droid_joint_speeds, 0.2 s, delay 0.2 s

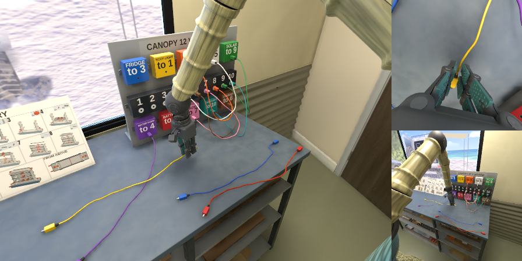R joints 129 5 7 102 -36 -31 120, 751 -238 914, 2 -15 -99, 100 4 1, 14. Torso joints 707. Camera 230 162 1439, 64 -54 -55, -66 -75 -3

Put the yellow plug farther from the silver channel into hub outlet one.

[0.28, 0.26, 0.23, 0.07, -0.30, -0.22, -0.87, 1.00, -0.002]
